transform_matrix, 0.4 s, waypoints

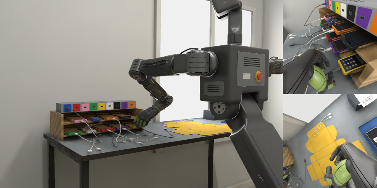R 471 -421 265, -3 91 -42, 55 -33 -77, 8, tips 17 31 107, 18 64 108, 7 43 74, -10 40 66, -22 39 59. L 532 158 40, 46 1 -89, 0 -100 -1, 6, tips 18 -32 107, 18 -62 108, 6 -44 75, -10 -40 66, -21 -39 59. Base. Camera -751 1048 303, 82 -57 -5, -57 -82 1
right matrix: 0.835 0.549 -0.035 0.471 0.256 -0.331 0.908 -0.421 0.487 -0.767 -0.417 0.265; gripper: 0.008; thumb: 0.017 0.031 0.107; index: 0.018 0.064 0.108; middle: 0.007 0.043 0.074; ring: -0.010 0.040 0.066; little: -0.022 0.039 0.059
left matrix: 0.890 -0.001 0.456 0.532 -0.005 -1.000 0.009 0.158 0.456 -0.010 -0.890 0.040; gripper: 0.006; thumb: 0.018 -0.032 0.107; index: 0.018 -0.062 0.108; middle: 0.006 -0.044 0.075; ring: -0.010 -0.040 0.066; little: -0.021 -0.039 0.059
base: 0.000 0.000 0.000

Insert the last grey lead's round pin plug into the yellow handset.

right matrix: 0.835 0.549 -0.035 0.471 0.256 -0.332 0.908 -0.422 0.487 -0.767 -0.418 0.265; thumb: 0.017 0.030 0.106; middle: 0.006 0.043 0.075; little: -0.021 0.039 0.059
left matrix: 0.890 -0.001 0.456 0.530 -0.006 -1.000 0.009 0.159 0.456 -0.011 -0.890 0.022; index: 0.018 -0.063 0.108; little: -0.021 -0.039 0.060
